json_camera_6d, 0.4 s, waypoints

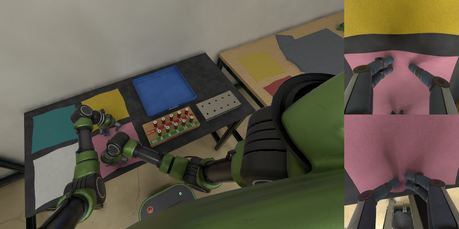R -278 252 838, 3 50 87, 93 -32 15, 11, tips 0 -13 142, 12 15 144, -12 15 144. L -347 97 926, -3 51 86, 93 -29 21, 31, tips 0 23 144, 12 -25 146, -12 -25 147. Base. Camera 866, 0 -50 -86
{"right": {"position": [-0.278, 0.252, 0.838], "rotation": [-0.354, -0.806, 0.475, 0.935, -0.322, 0.150], "gripper": 0.011, "thumb": [0.000, -0.013, 0.142], "index": [0.012, 0.015, 0.144], "middle": [-0.012, 0.015, 0.144]}, "left": {"position": [-0.347, 0.097, 0.926], "rotation": [-0.356, -0.809, 0.469, 0.934, -0.292, 0.206], "gripper": 0.031, "thumb": [0.000, 0.023, 0.144], "index": [0.012, -0.025, 0.146], "middle": [-0.012, -0.025, 0.147]}, "base": [0.000, 0.000, 0.000]}

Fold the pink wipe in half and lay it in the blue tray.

{"right": {"position": [-0.277, 0.252, 0.838], "rotation": [-0.354, -0.808, 0.472, 0.935, -0.320, 0.153], "gripper": 0.036, "thumb": [0.000, -0.027, 0.146], "index": [0.012, 0.026, 0.147], "middle": [-0.012, 0.025, 0.147]}, "left": {"position": [-0.346, 0.099, 0.928], "rotation": [-0.356, -0.807, 0.471, 0.934, -0.291, 0.208], "gripper": 0.017, "thumb": [0.000, 0.014, 0.142], "index": [0.012, -0.017, 0.145], "middle": [-0.012, -0.016, 0.145]}, "base": [0.000, 0.000, 0.000]}
